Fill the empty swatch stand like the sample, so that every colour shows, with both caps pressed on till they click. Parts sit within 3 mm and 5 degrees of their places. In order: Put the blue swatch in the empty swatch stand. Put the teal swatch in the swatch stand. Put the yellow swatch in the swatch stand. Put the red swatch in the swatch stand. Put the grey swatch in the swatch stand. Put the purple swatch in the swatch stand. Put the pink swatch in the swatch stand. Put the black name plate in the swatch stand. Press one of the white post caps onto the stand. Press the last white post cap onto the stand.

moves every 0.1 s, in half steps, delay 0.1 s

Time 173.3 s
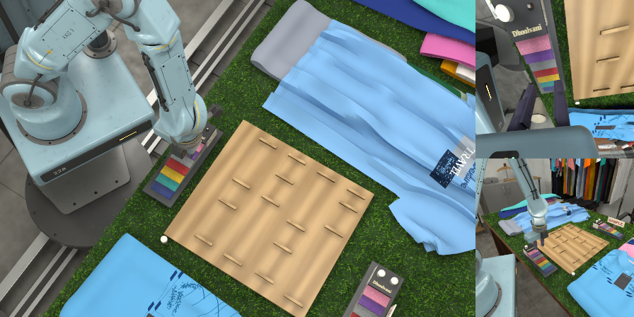C567 R479833387500600500586500449029e456707409

R475508383498500500504
R473508385
R476510387
R477528394
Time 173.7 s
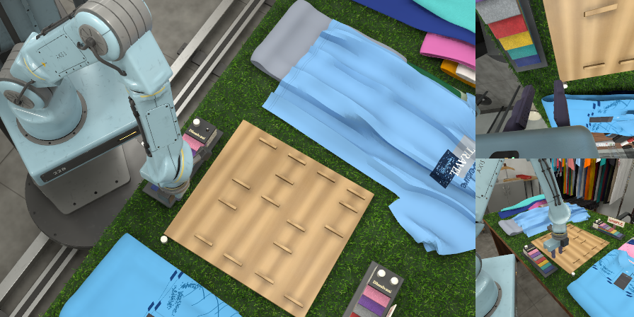C567 R474835362500600500586500449033e455709391

R481546412
R490558447
R496556480
R500534500
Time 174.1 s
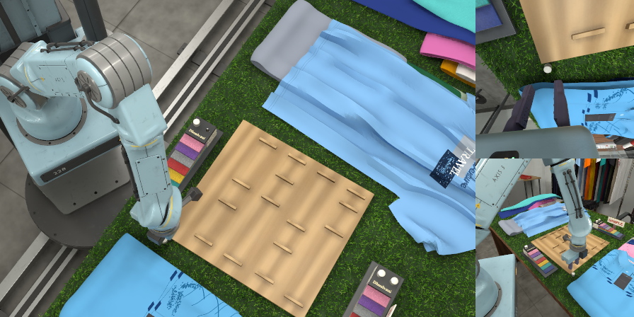C567 R470843343500600500586500449033e457717373

R500510502
hold
hold
R496522503500500502491
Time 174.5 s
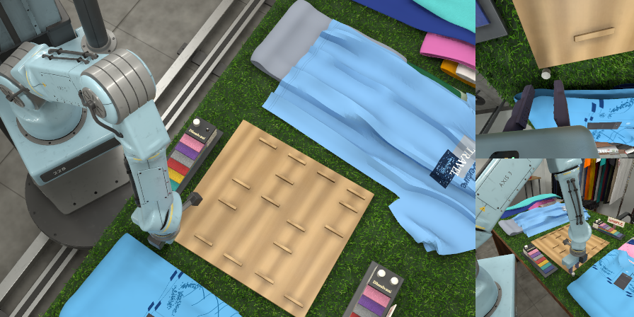C567 R470848343501600500586499449033e458720370

R495542505
R496542503
R496528503
R498514502
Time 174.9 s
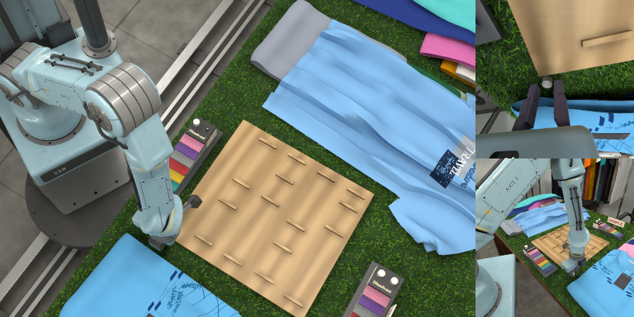C567 R469854344500600500586500449024e460725366

R498508500500500500476
R498502500
R498500500
R498500500
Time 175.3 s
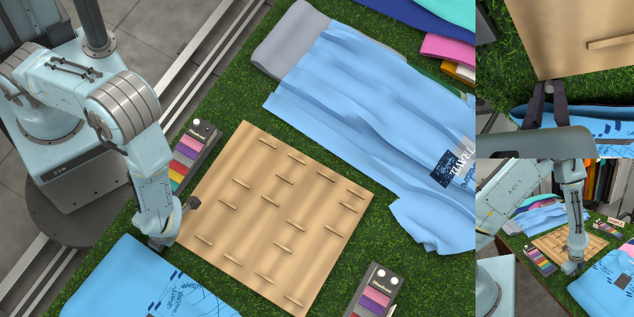C567 R469856344500600500586500449015e460727364

hold
hold
hold
R500470502
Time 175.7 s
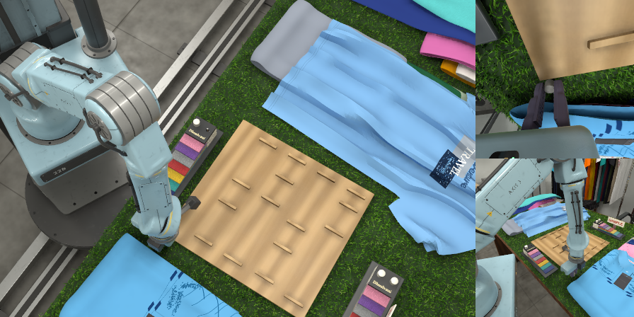C567 R468856344500600500586500449015e459727363

R501436504500502500500
R503408518500508500500
R510402539500518500500
R519432576500534500500
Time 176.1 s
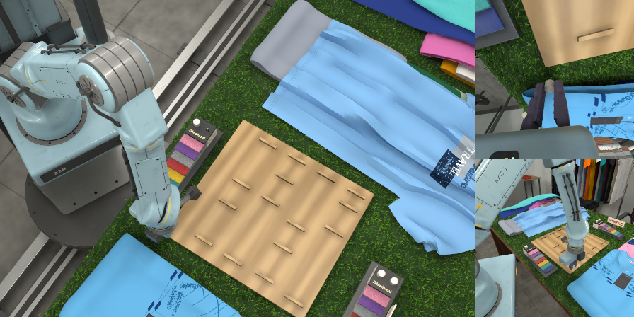C567 R469841347500600500584500445015e457717374

R528468611500550500500
R533494626500558500500
R531500626502558500500
R530502621502554500500
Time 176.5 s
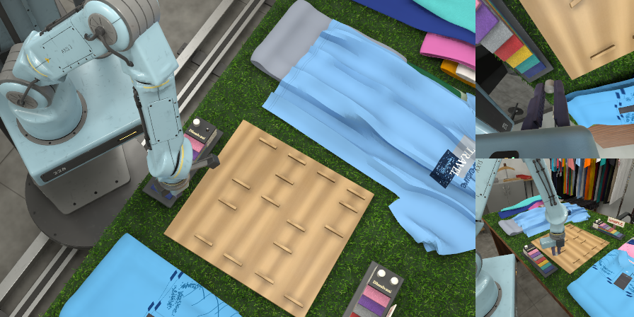C567 R474835371500600499558500418015e458710398

R529502617500552500500
R528502615500552498500
R527504615502552498500
R524508601502546500500
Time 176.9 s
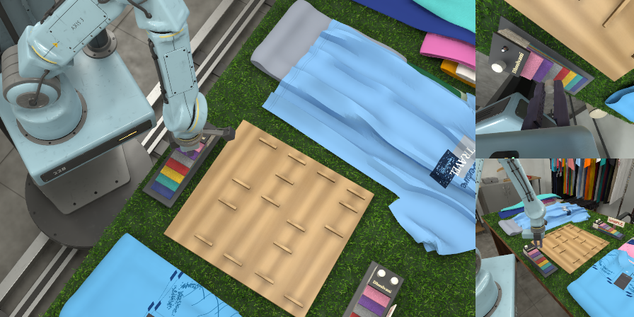C567 R480835396500600500521500402015e461710421

R519516576500534500500
R511516545500520500500
R503508518
R502500502502502500500
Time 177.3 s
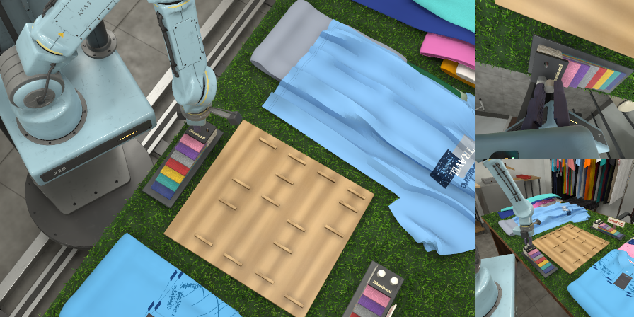C567 R483838410499600499499499400015e461714438

hold
hold
R508502500
R522502500
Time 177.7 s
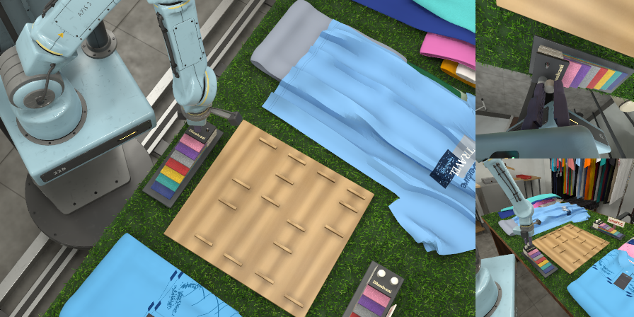C567 R484838410500600500498500400015e461714438

R526506499
R522512498
R514514499
R506514501
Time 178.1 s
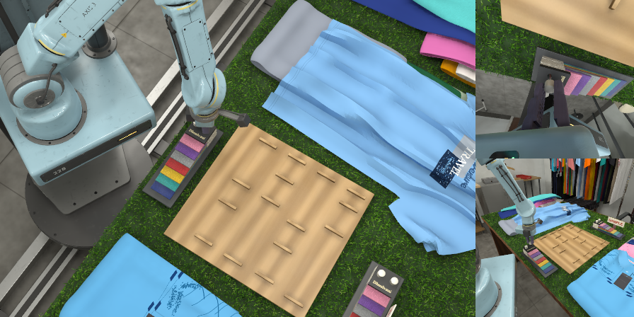C567 R489840410499600500499500400015e464716439

R502510500
hold
hold
R498502500
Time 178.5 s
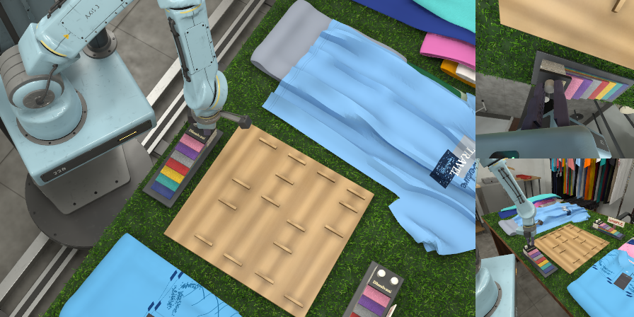C567 R489841410500600500499500400015e465718438

R498506500
R500510500
R500512500
R500510500
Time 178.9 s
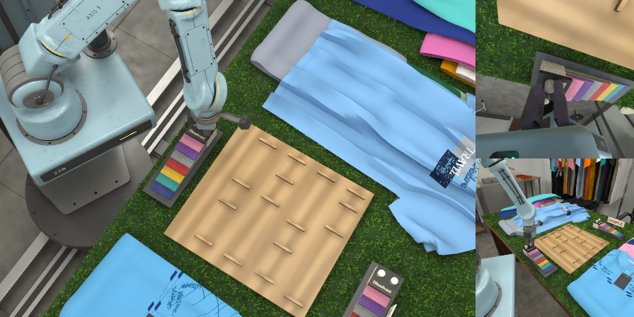C567 R489843410500600500499500400015e466719438

R500508500
hold
R500504500
R500498500
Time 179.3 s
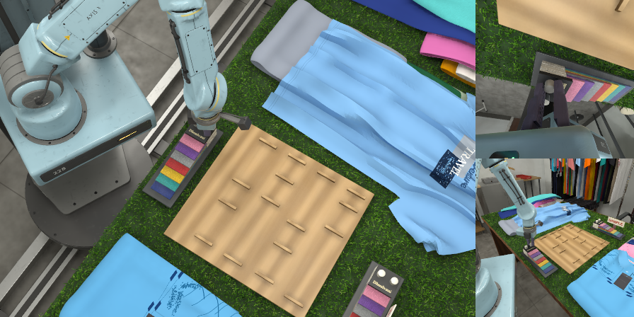C567 R489843410500600501498501400015e467719437

hold
hold
R500498500500500500510
R500498500500500500508
hold
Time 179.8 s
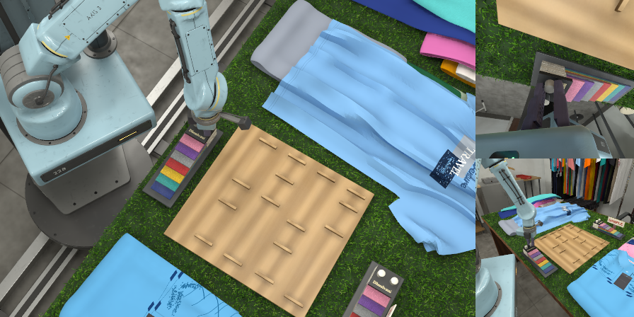C567 R489843410500600500498500400016e467719438

hold
hold
hold
R500478498
R501456496
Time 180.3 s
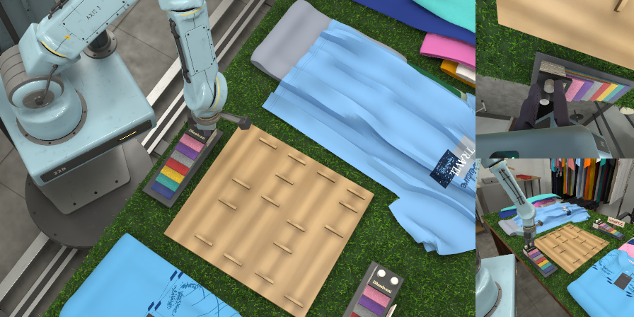C567 R489842410499600500498500400023e466719438

R513432491
R528418484500500500537
R540418474
R549424468498500500540
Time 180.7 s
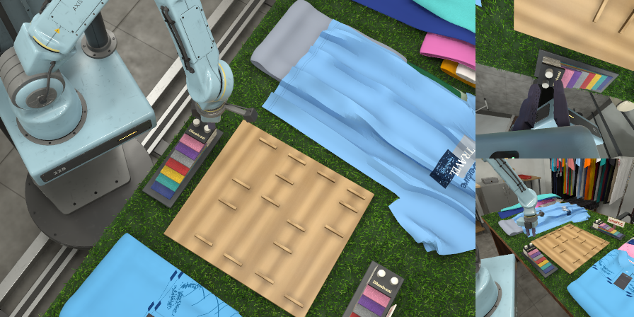C567 R493827407500600501499501400028e458712441

R545440471498500500539
R533458479
R518480486
hold
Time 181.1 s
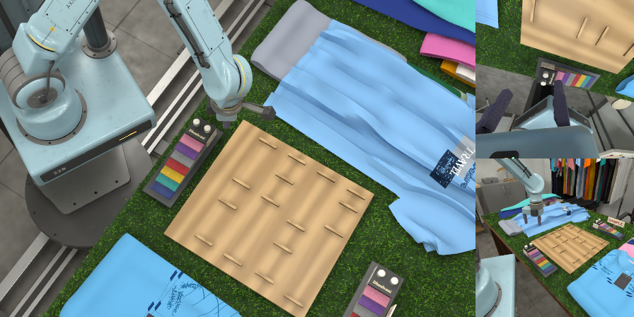C567 R502815402500600500498500400072e455709440

hold
hold
hold
hold
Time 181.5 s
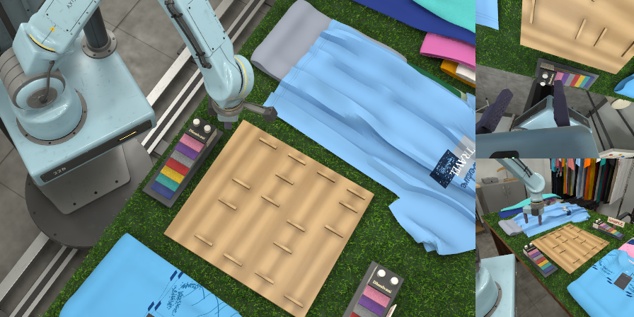C567 R502815401500600500498500400072e455710440

hold
hold
hold
hold
